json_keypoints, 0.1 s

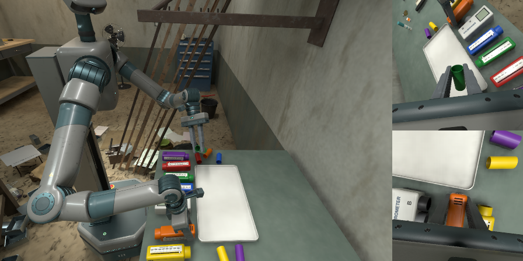R 386 -622 23, 26 -4 -96, -15 -99 0, 39. L 488 -337 184, 2 -62 -79, -74 52 -42, 29. Camera 279 -1028 759, 22 81 -54, 97 -24 4
{"right": {"points": [354.3, -617.4, 138.3, 390.4, -593.0, 22.7, 381.3, -651.2, 22.6]}, "left": {"points": [486.0, -263.3, 278.4, 470.3, -324.5, 173.6, 506.6, -349.7, 194.1]}}

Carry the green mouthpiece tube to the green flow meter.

{"right": {"points": [353.0, -617.7, 137.5, 392.2, -581.7, 22.4, 379.6, -662.6, 22.0]}, "left": {"points": [485.5, -263.5, 278.1, 480.5, -332.2, 179.4, 495.4, -342.6, 187.9]}}
